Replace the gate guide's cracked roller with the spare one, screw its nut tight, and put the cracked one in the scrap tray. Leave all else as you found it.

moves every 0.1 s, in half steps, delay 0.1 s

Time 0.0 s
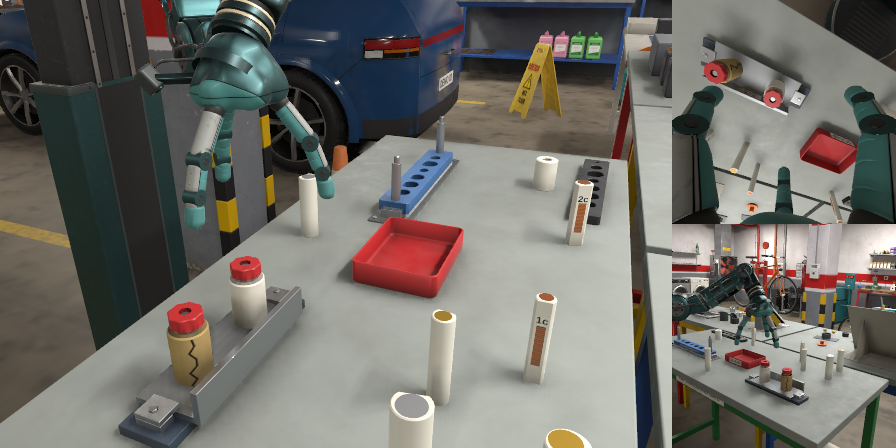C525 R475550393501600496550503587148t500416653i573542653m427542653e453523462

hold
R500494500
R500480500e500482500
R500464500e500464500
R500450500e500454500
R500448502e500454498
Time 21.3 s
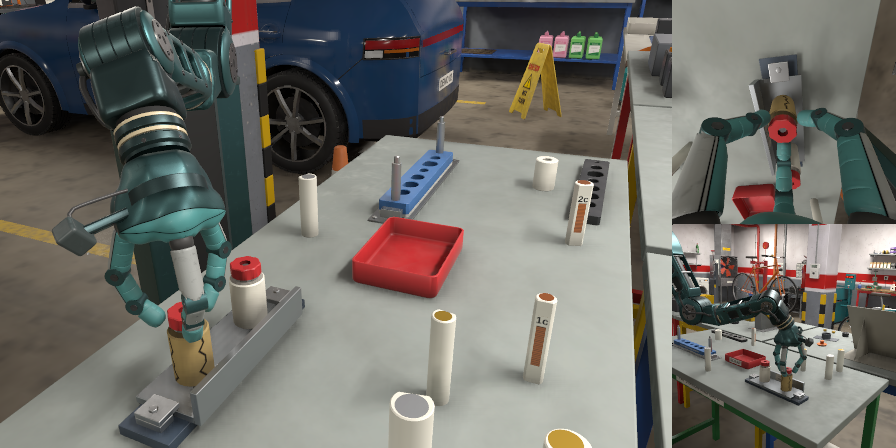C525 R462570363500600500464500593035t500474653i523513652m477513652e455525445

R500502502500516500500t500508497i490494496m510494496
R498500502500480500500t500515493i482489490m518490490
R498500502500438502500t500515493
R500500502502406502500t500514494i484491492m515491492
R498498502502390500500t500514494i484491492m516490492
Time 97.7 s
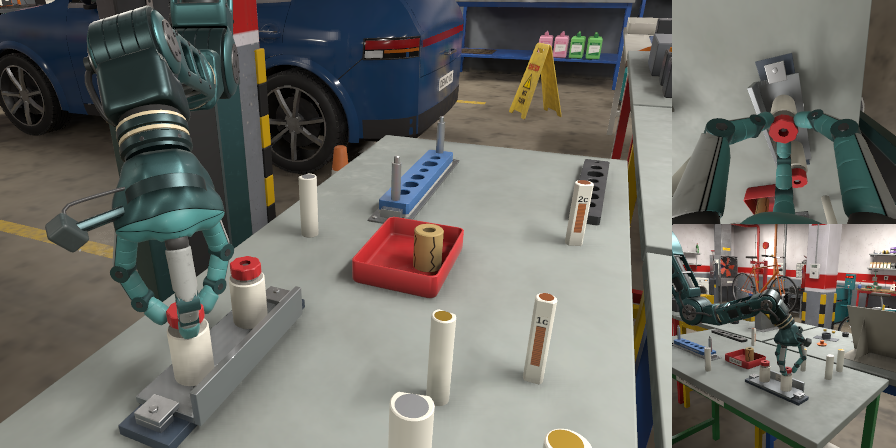C525 R462570364501600500470500595030t500477652i520512652m480512652e455525445

Rt500498500i501501500m499501500
R500500500500472500500t500498500i502501500m498501500
R500500500500432500500t500496500i504502500m496502500
R500500500500404500500t500494500i506503500m495503500
R500502500500392500500
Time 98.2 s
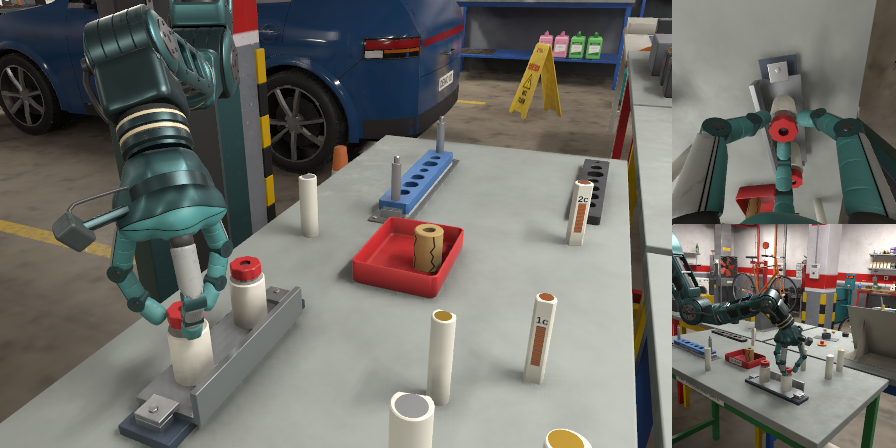C525 R462570364499600500439500579040t500472652i525514652m476514652e453524443

R500500498500388500500t500497500m497502500
R500500498500386500500t500501500i498499500m501499500
R500498498500386500500t500505500i496497500m504498500
R500498498502388500500
R500498500502410498500t500504500i496497500m504498500
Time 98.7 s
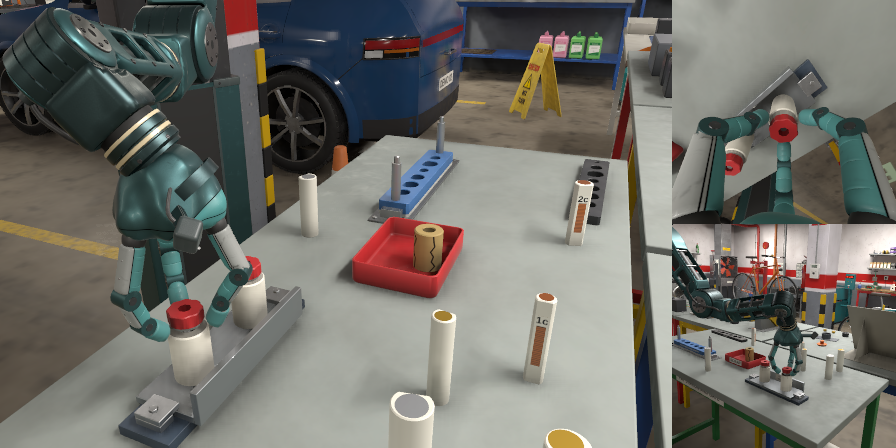C525 R462570364499600500401499489038t500473652i524514653m476514652e450514428

R500500500500438498500t500504500i496497500m504498500
R500500500500466500500t500502499i496498499m503498499
Rt500511496i486492494m513492494
R500500500500528500500t500515494i482490490m517490491
R500500500500570500500
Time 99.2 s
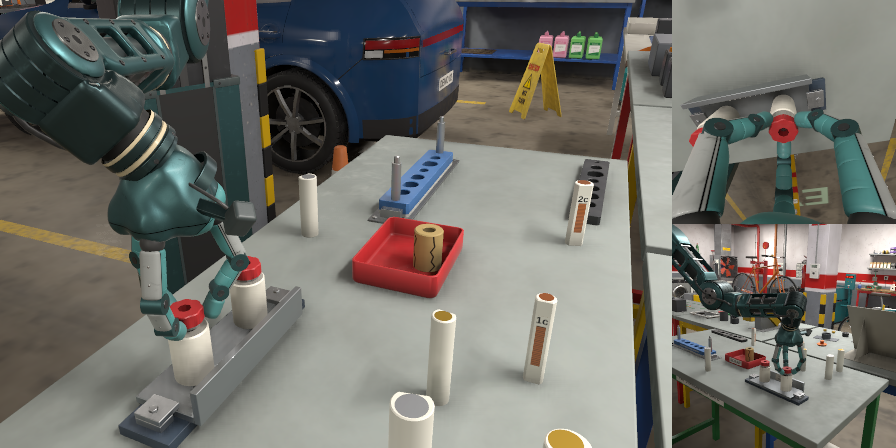C525 R462570363500600500406500467028t500477652i519511652m481511651e450511423

R498498502500598500500m516490491
R498498502500608500500t500512495i485491492m515491492
R500500502500612500500t500513494i484490491m517490491
R500498502498614500500t500515493i482489490m518489490
R500498502498614500500t500516492i480488488m520488488
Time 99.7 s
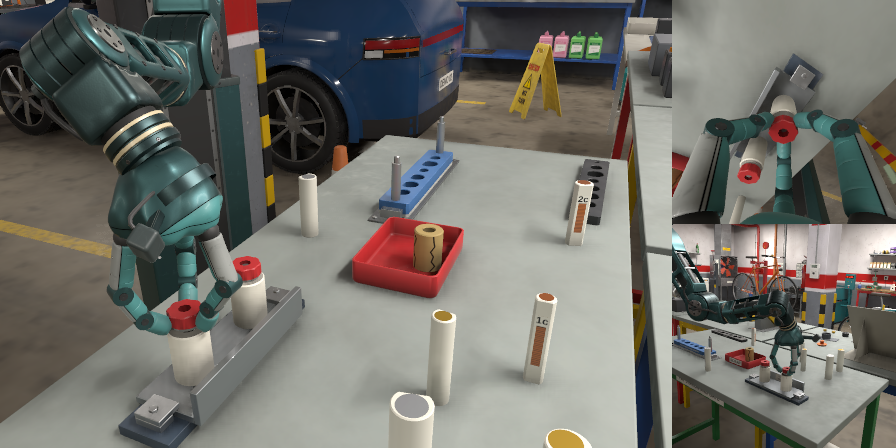C525 R462570363500600501418500558028t500478651i519511651m481511651e451522439

R500498502500612500500t500514494i483490491m517490491
R500498500498590500500t500506498i493496497m507496497
R500498500498562502500t500499500i501500500m499500500
R500498500498534502500t500499500
Rt500498500i501501500m499501500
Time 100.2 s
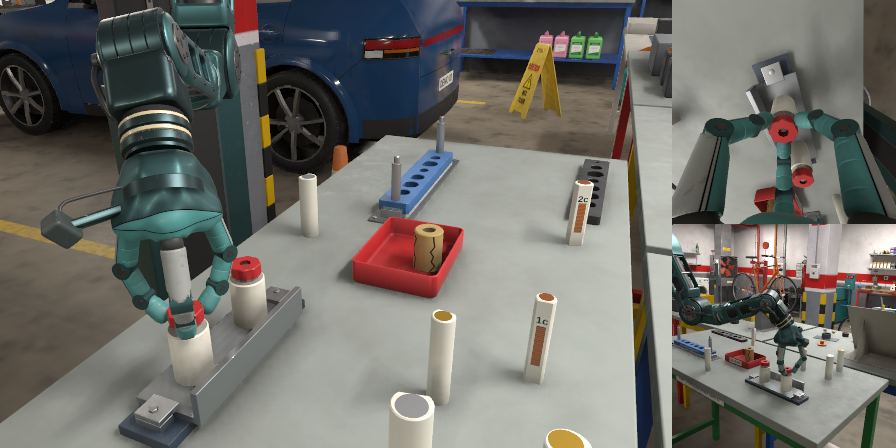C525 R462570363500600500474500597031t500476652i521512652m479512652e455525445

Rt500498500i501501500m499501500
R500500500t500496500i504502500m496502500
Rt500495500i506503500m494503500
Rt500495500
hold
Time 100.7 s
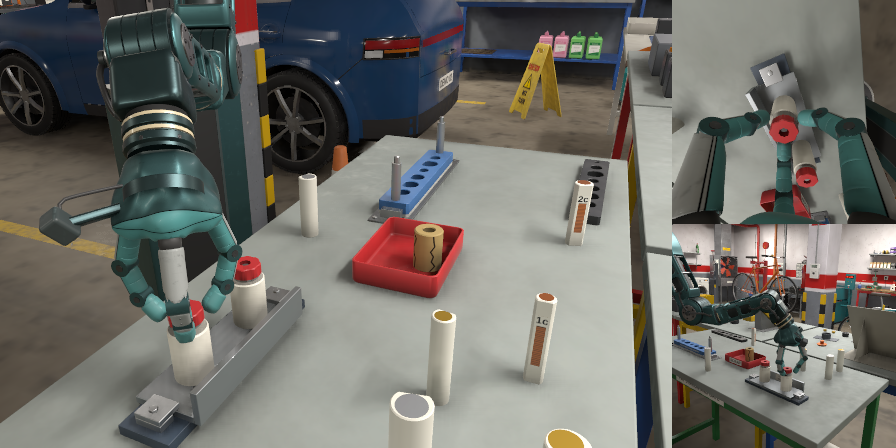C525 R462570363500600500475500597043t500470652i526515652m474515652e455525445

R500500500500476500500
R500500500502440500500
R498500500502410500500
R498500500500394500500m500500501
R500500498500388500500
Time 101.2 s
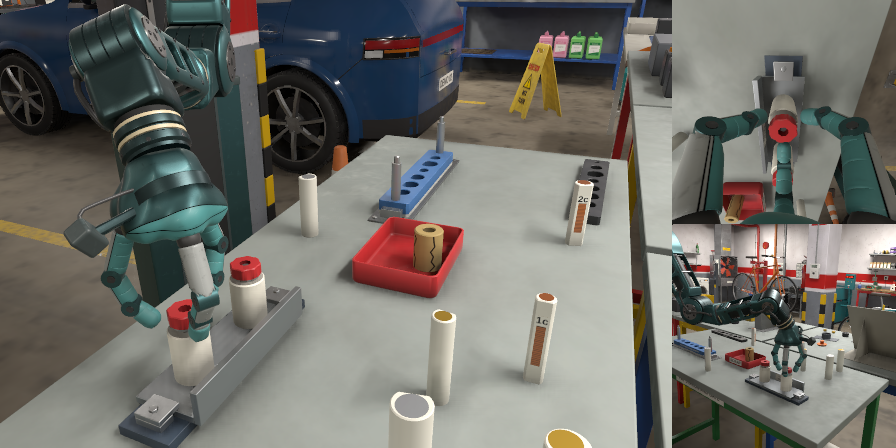C525 R462570364499600500427499568046t500469652i527516652m473516652e452523441

R500500498500386500500
R500500498500388498500t500505501i496498501m504497500
R500498498500388498500t500509501m505497500
R502498500500404500500t500504500i496498500m505497500
R502498500500432500500t500504500i495497500m505497500
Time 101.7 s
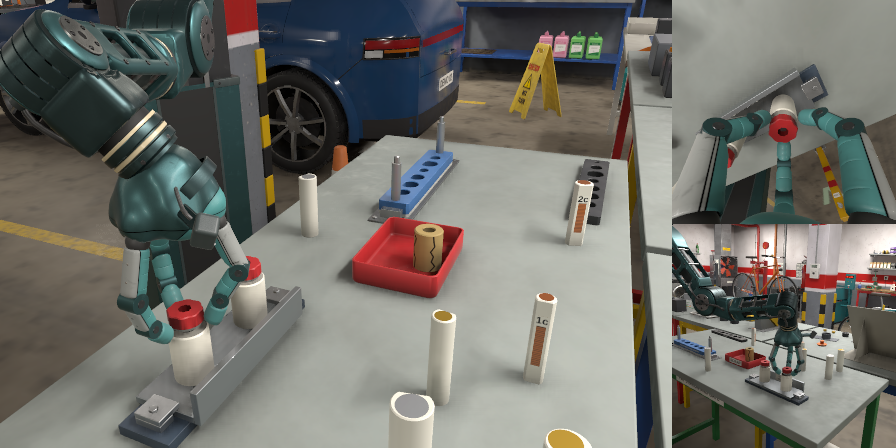C525 R462570363500600499403500477036t500475653i524514653m477513653e450512425

R500500502502462500500t500504498i495497498m504498498
R500500500502484500500t500512496i486492494m513493494
R498500500500520500500t500514494i485491492m515491492
R498498500500560500500t500515494i484491492m516491492
R498498500500592500500
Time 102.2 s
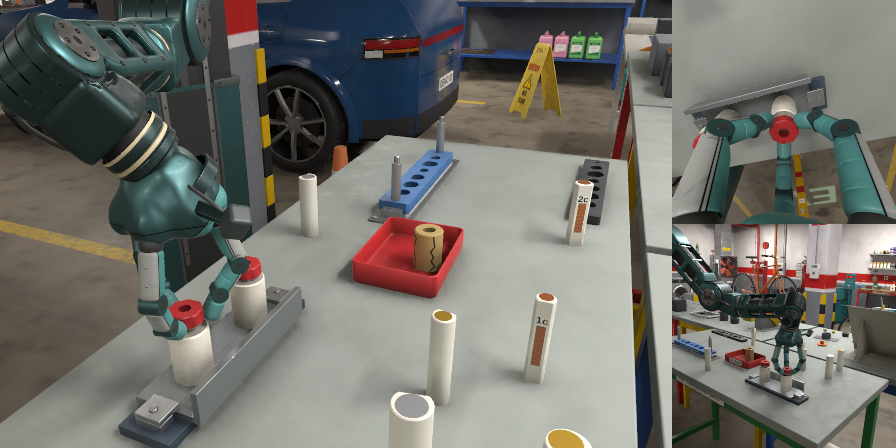C525 R462570363500600500402500478028t500478652i519511651m480511651e450512425

R498498500500608500500
R498498502498614500500t500513494i486492492m515491492
R498498502498614502500i487492493
R498498502500614500500m514492493
R498498502500616500500t500512495i488493494m513492494
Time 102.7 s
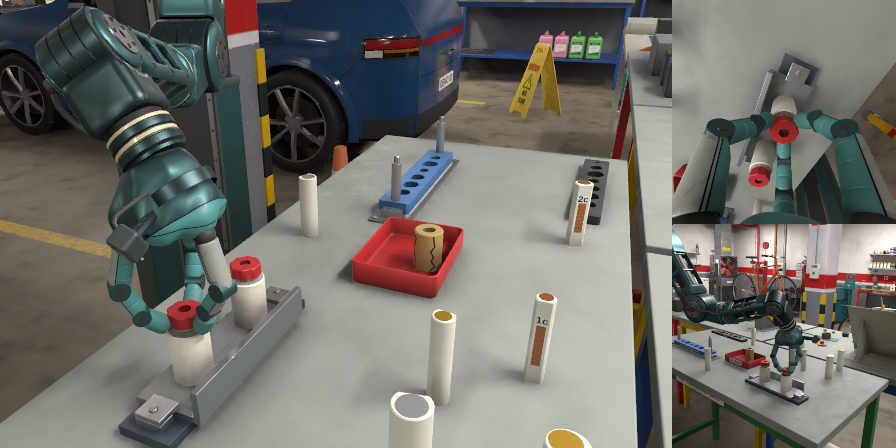C525 R462570363500600501428499569028t500478652i519511651m480511651e452523440

R500498502498598500500t500506498i494497497m506496497
R500498502496570501500t500499500i500500501m501500500
R500498502498540500500i501500500m499500500
R500498502500518500500t500499500i501501500m499501500
R500500500500482502500t500499499i501501499m498501499
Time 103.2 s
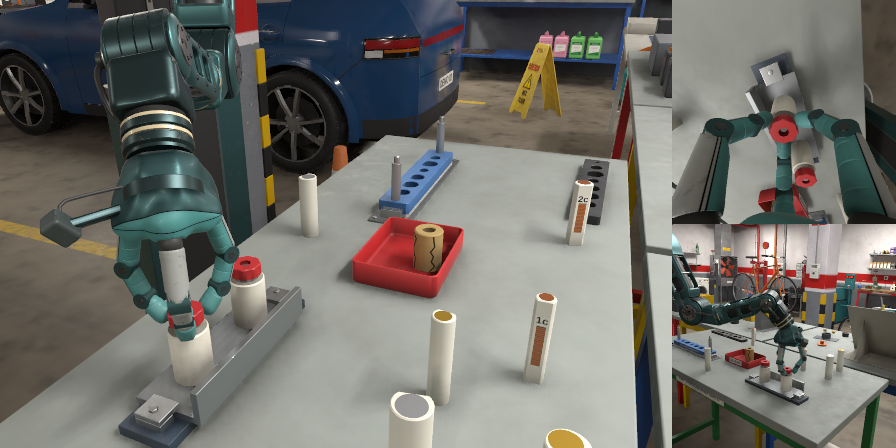C525 R462570364500600500475500597032t500475653i521512652m479512652e455525445

R500500500500440502500t500497500i502501500m497502500
R500500500500408500500t500493500i506503500m495503500
R498500500500394498500t500493500m495503501
R498500498500388498500t500496500
R500500498500386500500t500501500i501500501m499500501
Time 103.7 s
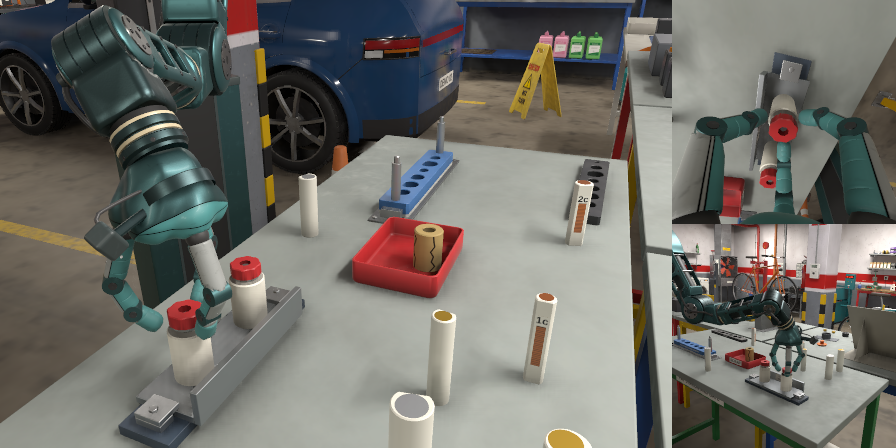C525 R462570364500600500414500552045t500468652i526515652m473515652e451521438

R502498498500388500500t500507500i497498500m504498500
R502498498500388500500t500505500i496498500
R500498498500404498500t500505500i496498500m504497500
R500498500500432498500t500505500i496498500m504498500
R500500500500462500500t500504500i496498500m504498500
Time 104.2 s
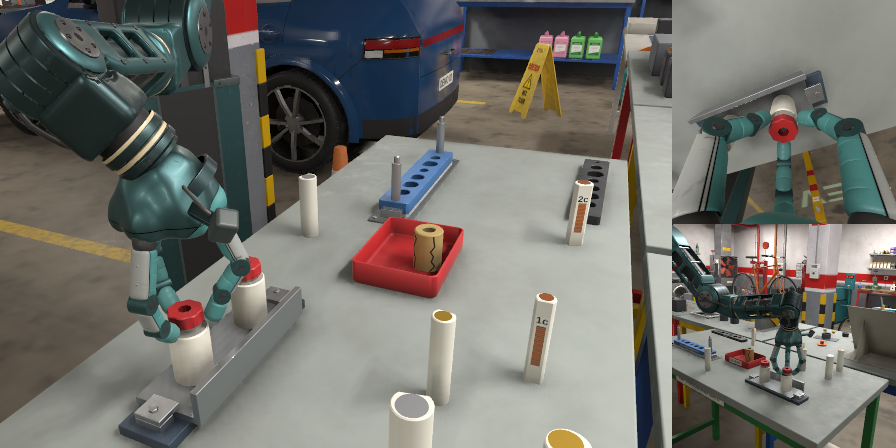C525 R462570363501600499406500467034t500475653i522513652m478513652e450511424

R500500500500484502500t500504498i495497498m505497498
R498500500500520502500t500510496i488493494m513493494
R498500500500560500500t500515493i483490490m518489490
R498500500500592500500t500515493i483490491m518489490
R498498500500608500500t500513494i485491492m516490491
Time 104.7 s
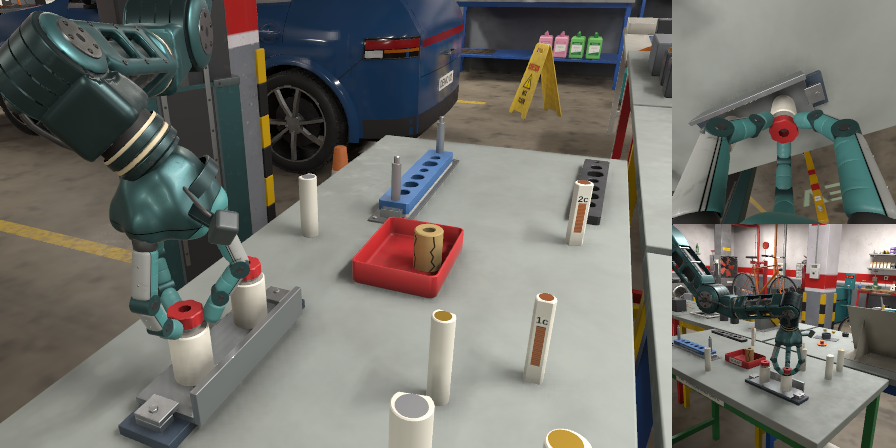C525 R462570363500600500400500496028t500477652i519511651m481511651e450515429

R498498500500614500500t500516493i482489490m520489489
R498498502498614500500t500517492i481489489m521488488
R498498502498614500500
R498498502498614500500t500516493i482489490m520488489
R500498502498598500500t500508497i491495496m510494495
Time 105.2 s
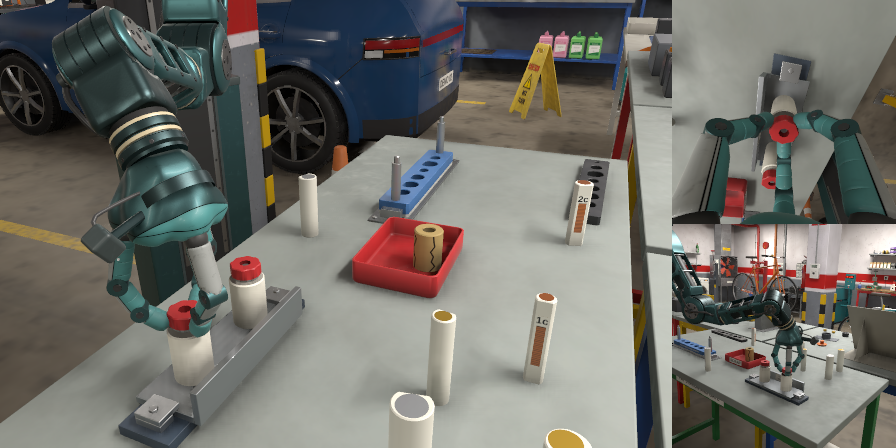C525 R462570363500600501444499583028t500477652i519511651m481511651e453524443

R500498502498570500500t500499500i500500501m500500501
R500498500498540500500i501500500m499501500
Rt500499500i501501500m499501500
R500500500500480500500t500498499i501501499m499501499
R500500502500440502500t500497499i502501499m498501499
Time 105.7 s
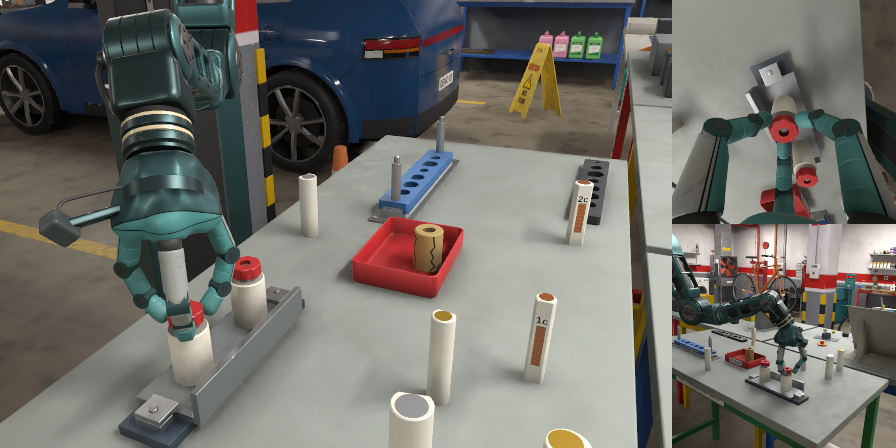C525 R462570363500600500470500595033t500475652i521512651m479512652e455525445

R498500500500410500500t500494500i506503500m495503500
R498500500500394500500t500495501i506503501m495503501
R500498498500388500500
R500500498500386500500m499500501
R500500498500386498500t500504500i497498500m504498500
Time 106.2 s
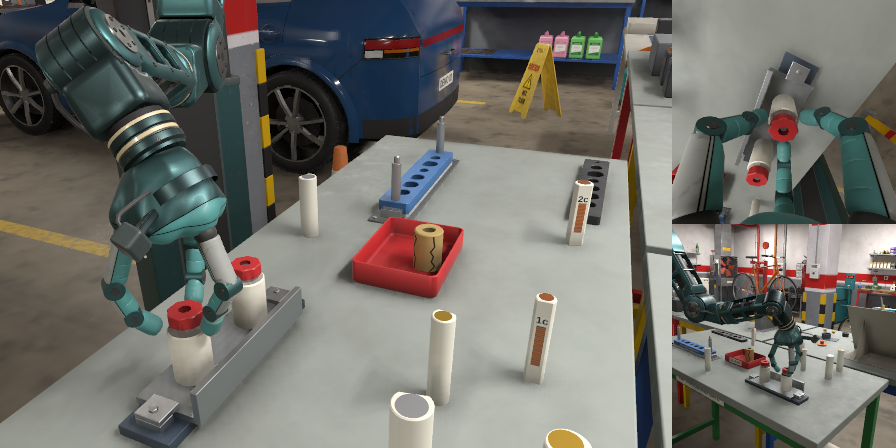C525 R462570364499600500406499533045t500469652i526515652m474515653e450519435

R500500498500388498500i497498501
R502498498500404500500t500504501m505497500
R502498500500432500500t500504500i496498500m504498500
R500498500502462500500t500505500i495497500m503498500
R500500500502484500500t500509497i489494496m510494496
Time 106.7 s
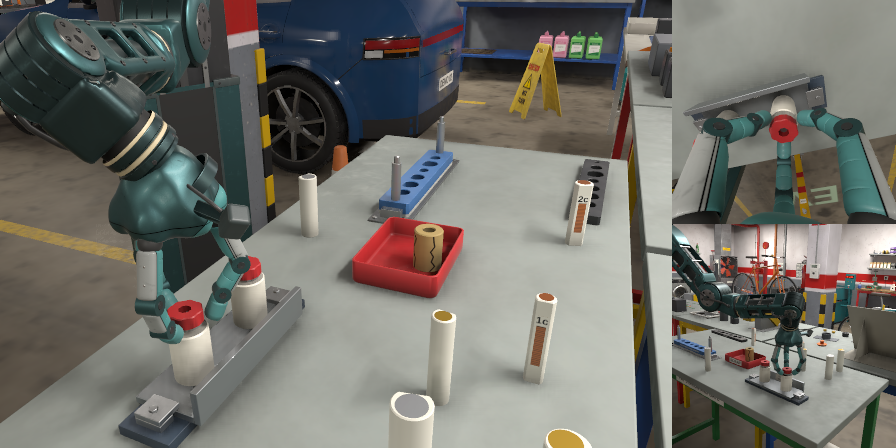C525 R462570364500600500408500462032t500475653i521512652m479512653e450510423

R500500500500520500500t500515493i481489490m520489489
R500500500498560500500t500512494i485492492m516491491
R498500498498592500500t500509496i488493494m513492493
R498498500500608500500t500508497i489494495m512493495
R498498500500612500500t500509496i488493494m513493494
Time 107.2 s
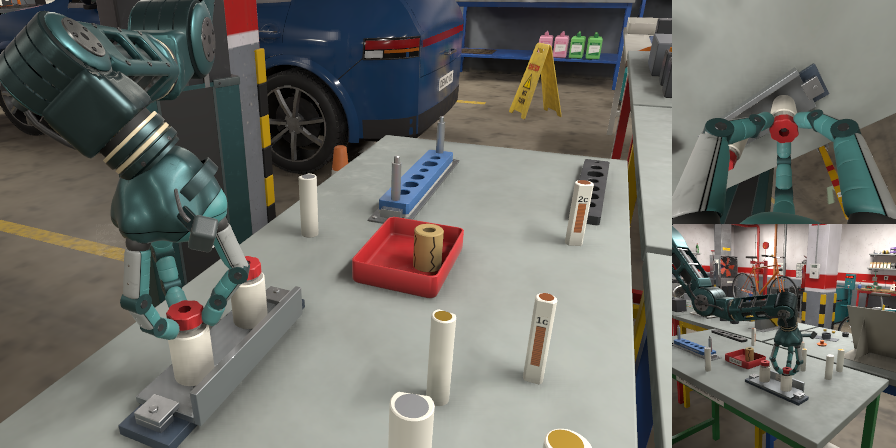C525 R462570364500600500401500517028t500477652i519511652m481511652e450517432

R500500500500612500500t500512495i486492493m515491492
R500500500500614500500t500513495i484491492m517490491
R498498500498614500500t500513494i483490491m518490490
R498498500498596500500t500506497i492495496m509495496
R500498500498568500500t500499500i501500500m500500501
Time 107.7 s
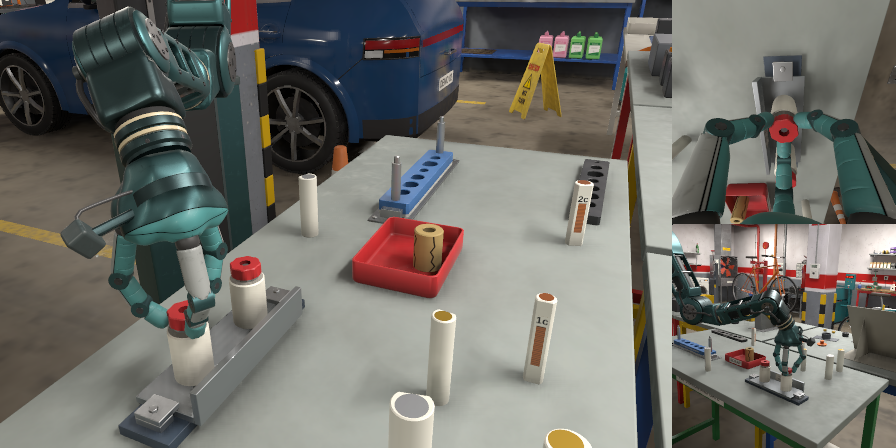C525 R462570364500600500459500591028t500477652i519511652m481511652e454525444

R500498500500538500500t500499500m499501500
R498498500500516500500t500498500i501501500m499501500
R498500500t500498500i501501500m498501499
Rt500497500i503502500m498501499
Rt500495500i506503500m494503499
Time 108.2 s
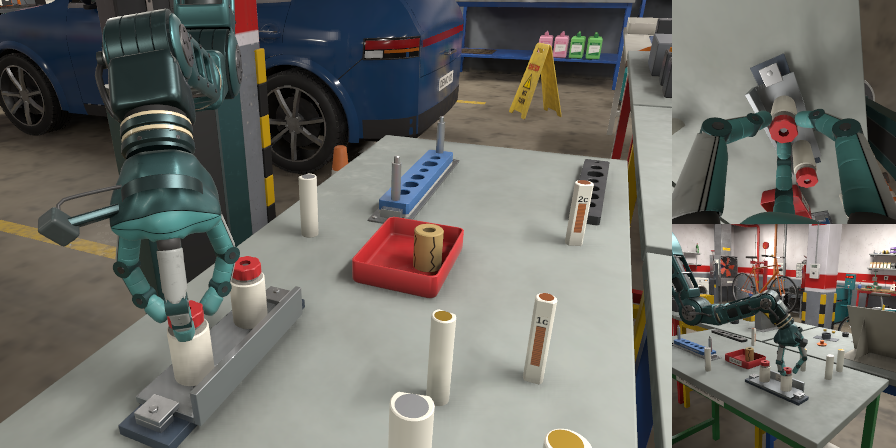C525 R462570363500600500476500597035t500474652i522513652m478513652e455525445

Rt500495500m495503500
hold
R500500502
hold
Ri501501501
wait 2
R500500500500462500500
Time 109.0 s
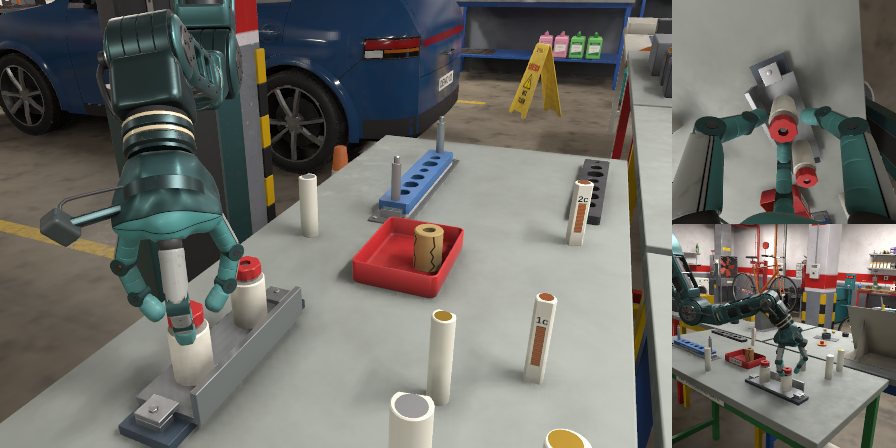C525 R462570364500600500475500597046t500469652i528516653m473516652e455525446

R500500500500422500500
R500500498500400500500
R500500500500392500500
R500500498500388500500
R500500498500386500500t500502501i497498500m501499501
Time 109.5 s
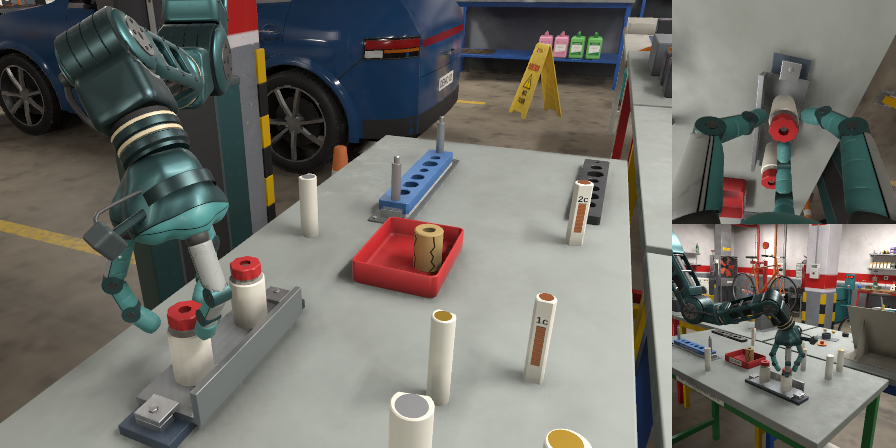C525 R462570364500600500416500554046t500469652i528516653m473516652e451521437

R500500498500386500500t500507501i495497500m506496501
R500498498500392500500t500504500i495497499m504498500
R500498500502416498500t500506500i495497500m505497500
R502498500502444500500t500504499i495497498m505497498
R500500500500470500500t500513495i484491493m516491493
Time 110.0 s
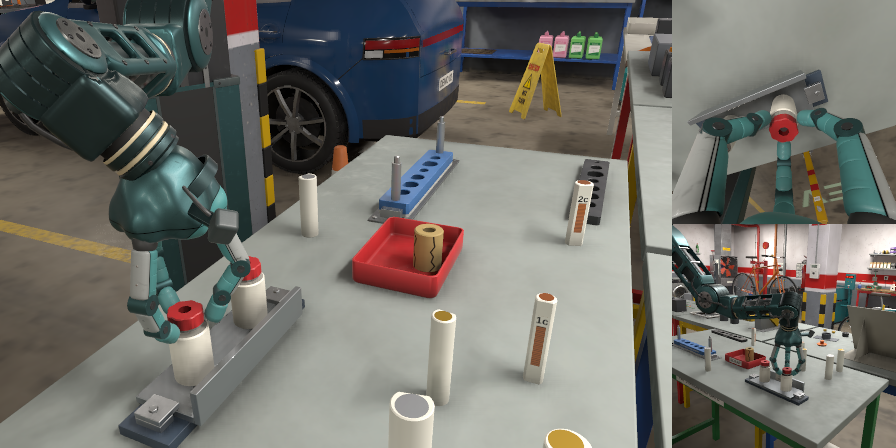C525 R462570364500600500405500468034t500475653i522513653m478513653e450510423

R500500500500494500500t500502499i497498499m503499499
R500500500500536500500t500508497i490494496m510494496
R500500500500576500500t500514494i482490491m517490491
R498500500500600500500t500516493i480488489m520488489
R498500500500610500500i481489490m519489490
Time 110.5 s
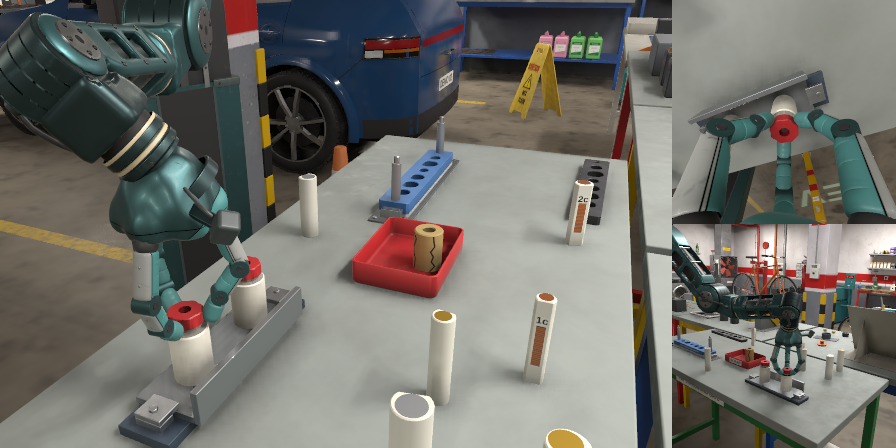C525 R462570364500600500400500494028t500478652i519511652m481511652e450516430

R498500500498612500500t500514494i482490491m517490491
R498500500498614500500t500513494i483490491m516491491
R498500500500614500500t500512495i484491492m515491492
R498498500500610500500t500509496i488493494m511493494
R498498500498586500500t500503499i496498499m504498499
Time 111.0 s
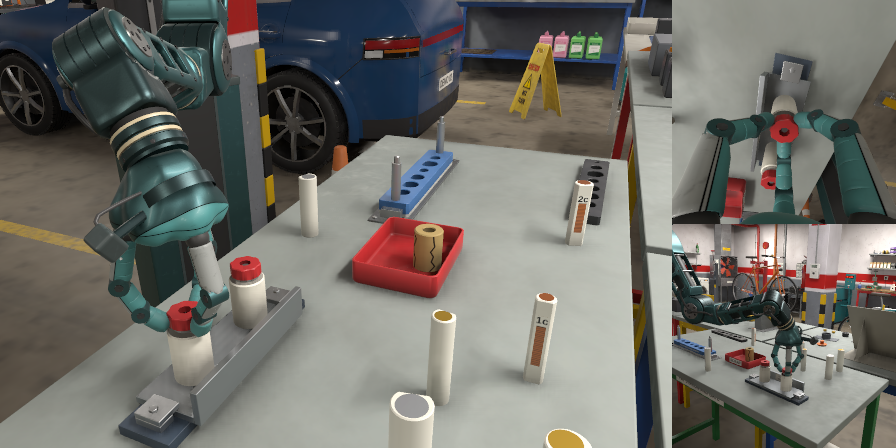C525 R462570364500600501443500582028t500478652i519511652m481511652e453524444

R498498502498556502500t500499500i501500500m499500500
R498498502500528502500t500499500
R500500500500504500500t500499500i501501500m499501500
R498500500500464500500t500499500i502501500m498501500
R498500502502426500500t500495500i505503500m495503500
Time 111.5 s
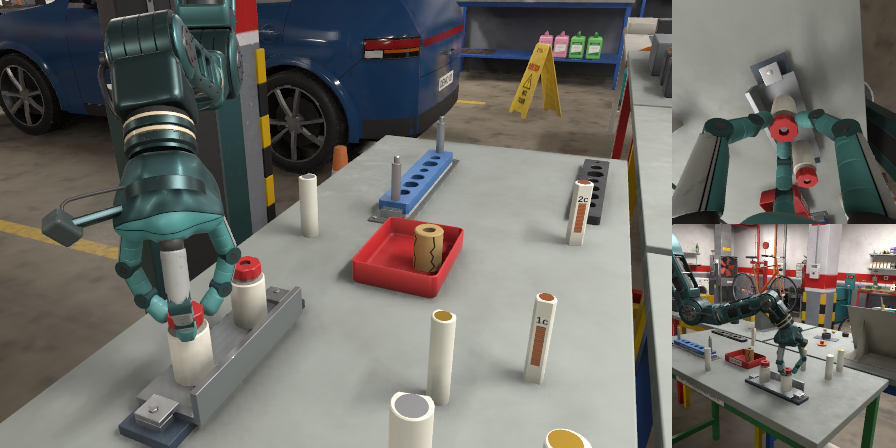C525 R462570364500600500471500596032t500475652i521512652m479512652e454525445

R500500500502402500500t500492500i506503500m494503500
R500500500500392500500t500494500
R500500498500386500500
R500500498500386500500t500503500i498499500m502499500
R500500498500386498500t500505500i496498500m504498500
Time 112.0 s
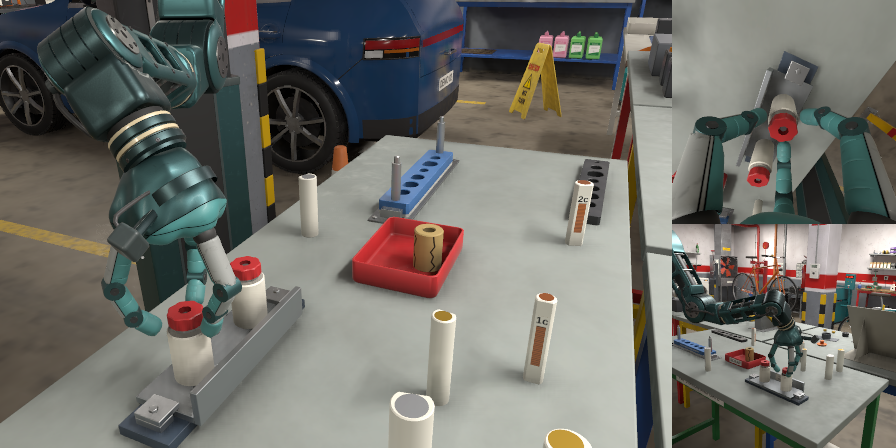C525 R462570364499600500406499535046t500468652i527516652m473516652e450519434

R502500498500392498500t500505500
R502498498500416498500t500505500i496498500m504498500
R500498500500444500500t500505500i496498500m504498500
R500500502500470500500i496498500m504498500
R500500500500496502500t500507498i491495497m509495497
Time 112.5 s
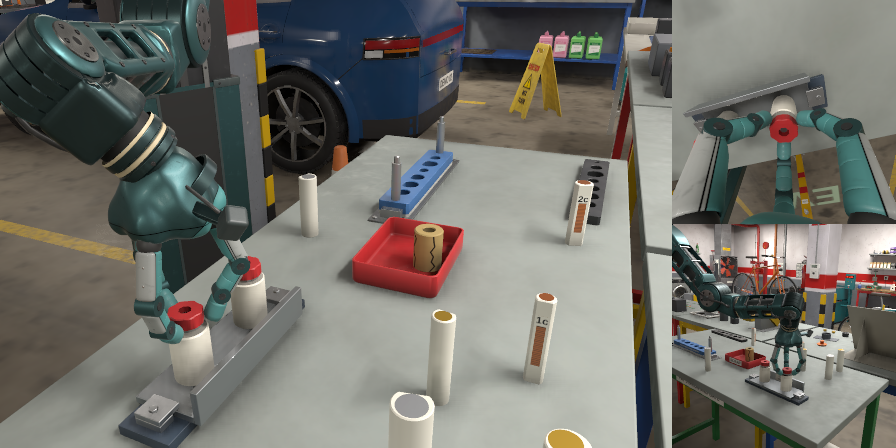C525 R462570364500600499408500462032t500476653i521512652m478512652e450510423

R500500500500536502500t500514494i482490491m518490491
R500500500500576500500t500517492i479488488m521488488
R500500500500600500500t500514494i483490491m517490491
R500498500500610500500t500512494i485491492m515491492
R500498500500612500500t500511495i486492493m514492493
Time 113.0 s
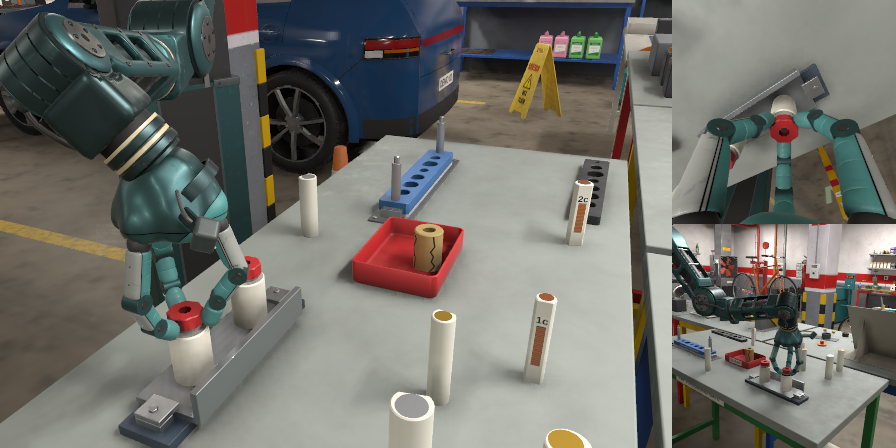C525 R462571364499600500401499514028t500478652i519511652m481511652e450518433

R500498500498614500500t500510495i487492493m513492493
R500498502498612500500t500511495
R500498500498608498500t500508497i490494495m510494495
R500498500498584498500t500503499i496498499m504498499
R500498500500558500500t500499500i501500500m499500500
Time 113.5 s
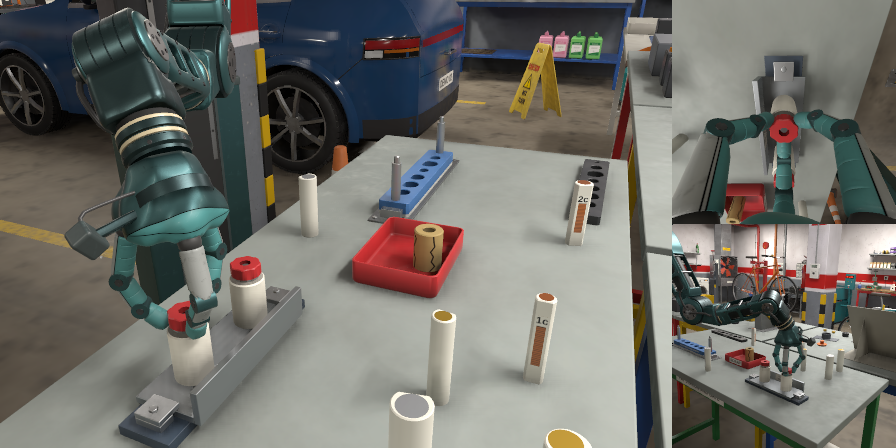C525 R462571364500600500458500591029t500478652i519511652m480511652e454525445

R500498500500530500500t500499500
R500500500500504500500t500499500i501501500m499501500
R498502502500464500500t500498500i502501500m499501500
R498500502502426502500t500494500i505503500m495503500
R500500500500400502500t500494500i506503500m495503500
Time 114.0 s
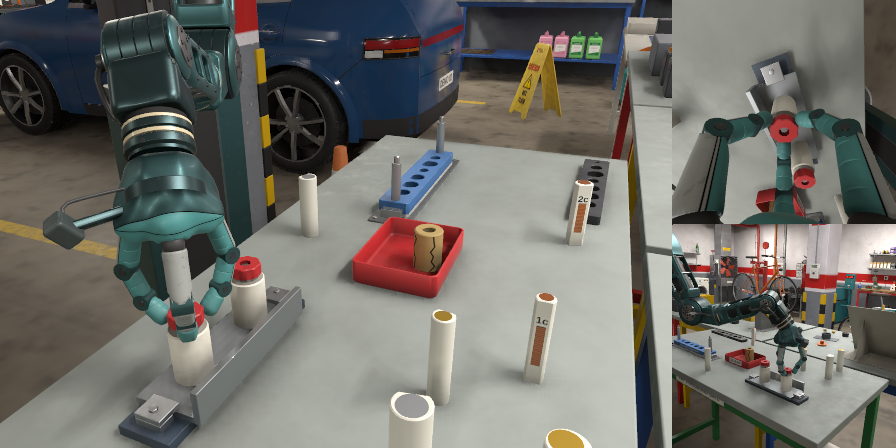C525 R462570364500600500459500591034t500475652i522513652m478513652e454525444

R500500500500390500500t500495500
R500500498500388498500
R500500498500386498500t500503500i498499500m503499500
R500500498500386500500t500504500i496498500m504498500
R500498500500392500500t500504500m504498500
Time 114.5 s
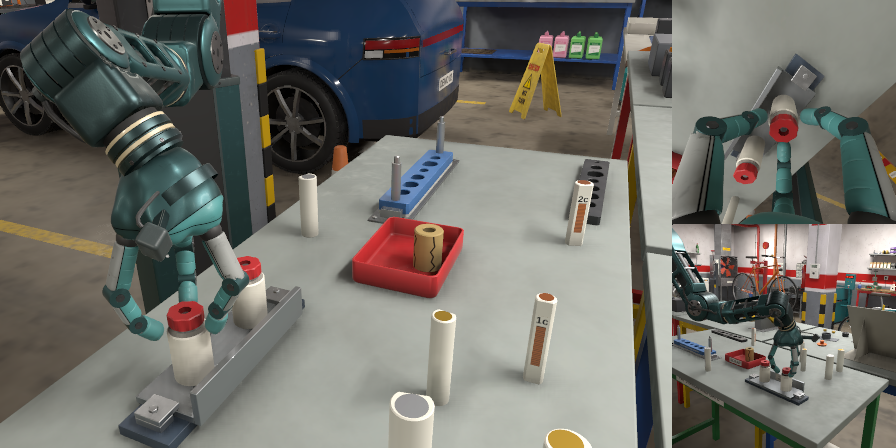C525 R462571364500600500401500515042t500471652i526515652m475515652e450516431

R502498500502416500500t500504500i496498500m504498500
R502500500502444500500t500504500i496498500m504498500
R500500500500472500500t500501500i499500500m501500500
R500500500500496500500t500507498i490494496m510494496
R500500500500536500500t500515493i480489489m520488489
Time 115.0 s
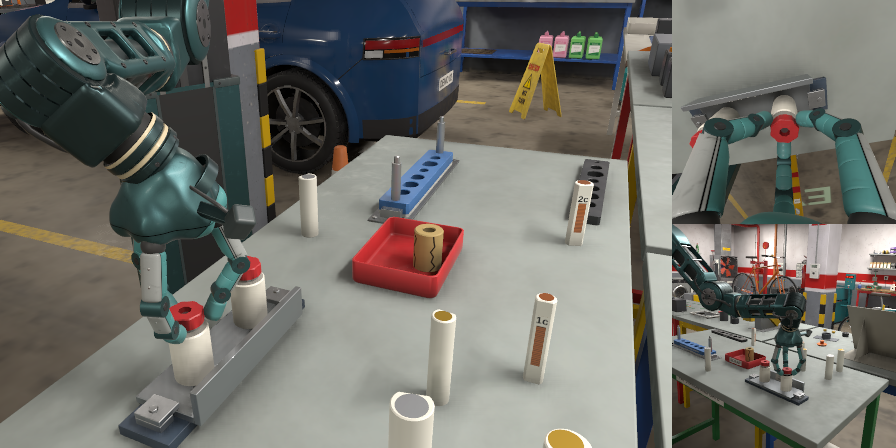C525 R462570364500600500408500460033t500476652i522513652m479512652e450510423

R500500500500574500500t500519491i475485485m525485485
R500498500500600500500t500517492i478487487m523487486
R500498500500610500500t500516492i479488488m522487487
R500498502498614500500i480488489m521488488
R500498502498614500500t500515493i481489489
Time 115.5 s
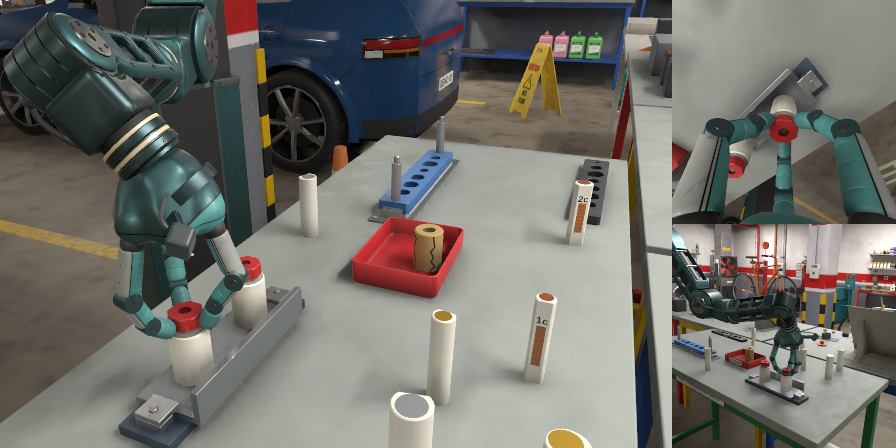C525 R462571364500600501406500534027t500478651i519511651m481511651e451521437

R500498500500612500500
R500498500500608500500t500512495i485491492m515491492
R500498500498586500500t500504499i495497498m506497498
R500498500498556500500t500499500i501500500m499500500
R500498500500528500500t500499500
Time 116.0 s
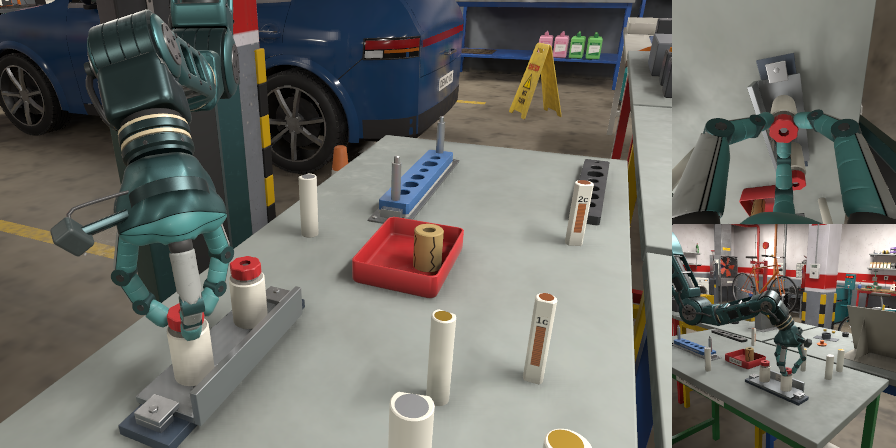C525 R462571364500600500468500595029t500477652i520511652m480511652e455525445

Rt500498500i501501500m499501500
Rt500498499i502501499m499501499
Rt500494500i505503500m495503500
Rm494504500
Rt500496501i504503501
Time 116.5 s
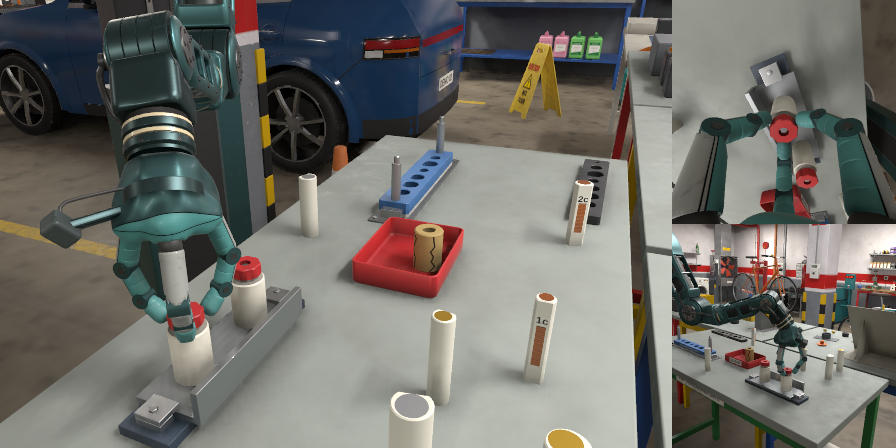C525 R462570363500600500475500597039t500472652i524514651m476514652e455525445

R500500502500496500500t500498501m498501500
R500500502500472500500
R500502500500440500500t500499500
R498500498500418500500i501501500
R498500500500408500500
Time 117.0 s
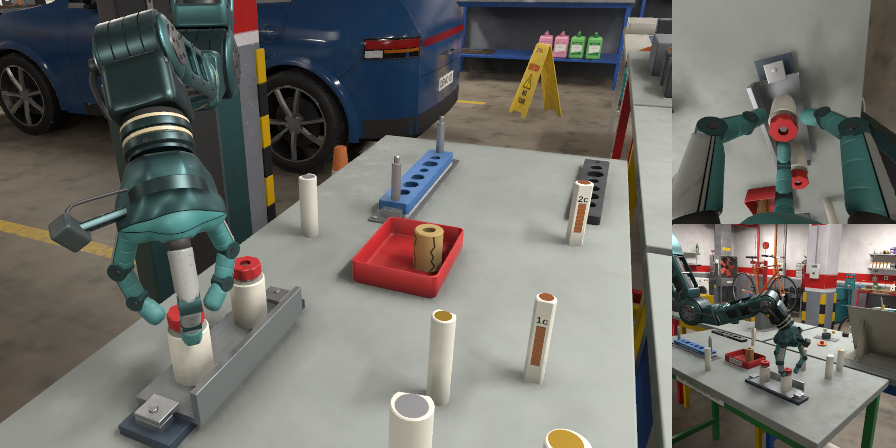C525 R462571364500600500449500586046t500469653i527515652m473516652e453524443

R500500500500404500500
R500500500500402500500t500502500i499499500m501499500
R500500498500402500500t500505500i494496500m504498500
R500500498500406500500i495497500
R500498498500424500500t500505500m504498500
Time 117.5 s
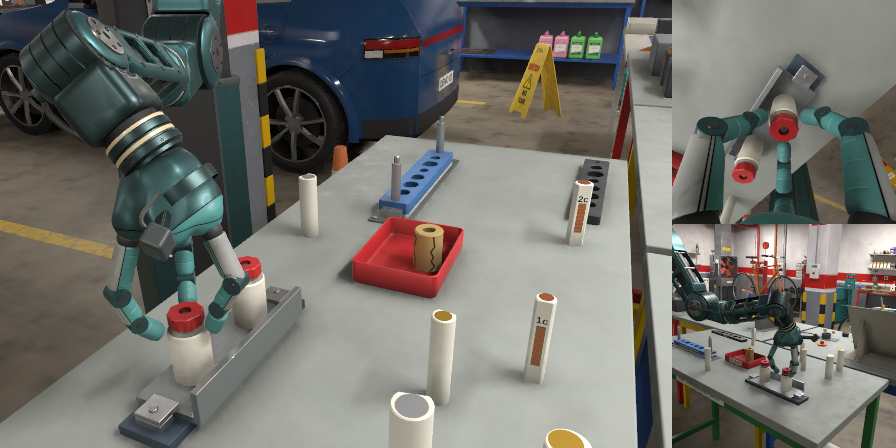C525 R462571364500600500401500516040t500472652i524514652m475515652e450517431

R500498500502450500500t500505500i496498500m504498500
R500500500502474500500m504498500
R500500500500494500500t500502499i498499499m502499499
R500500500500528500500t500508496i490494495m510494495
R500500500500562500500t500513494i484491492m516491492
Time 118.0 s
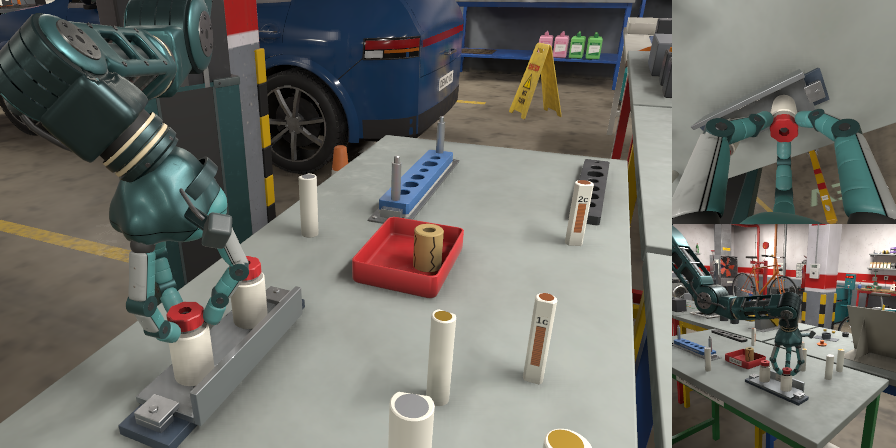C525 R462570364500600500401500486031t500476652i521512652m479512652e450514428

R500500500500584500500t500514494i483490491m516491492
R500498500498594500500t500515494i482489491m517490492
R500498500498598500500t500514494m516491492
R498498500500598500500i483490491
R498498500500596500500
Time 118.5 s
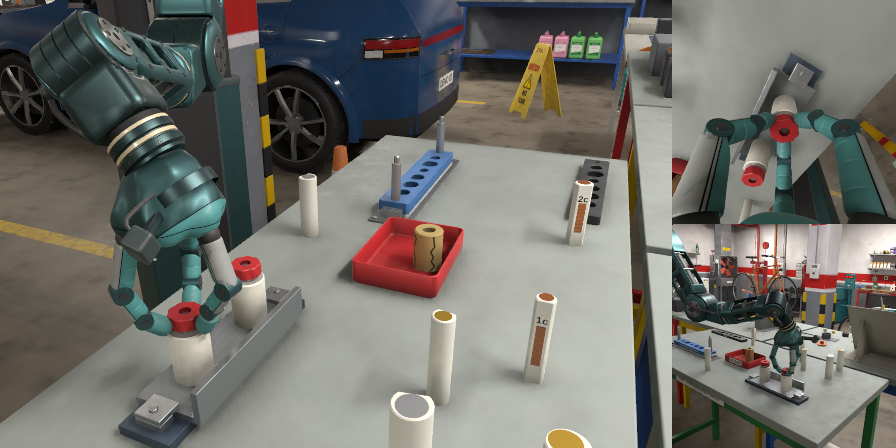C525 R462571364500600500420500560027t500478652i519511651m481511651e452523440

R498498500500594500500t500511495i486492493m512493494
R498498500498574500500t500504499i495497498m505497498
R498498500498550500500t500499500i501500500m499500500
R498498500500528500500t500499500
R498500500500508500500t500498500i501501500m499501500
